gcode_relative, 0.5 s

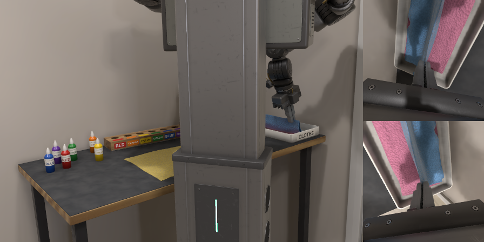R 546 -81 74, 28 -18 -94, 80 -50 33, 2. L 639 67 72, 28 -17 -94, -80 50 -33, 2. Base. Camera -951 -246 425, 90 37 -23, 37 -93 -4

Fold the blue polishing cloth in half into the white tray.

T1 G91 G1 X-15.1 Y10.2 Z-22.0 A0.8 B1.6 C0.0 S0.0
T2 G91 G1 X-15.2 Y9.8 Z-22.0 A0.8 B1.5 C0.1 S0.0
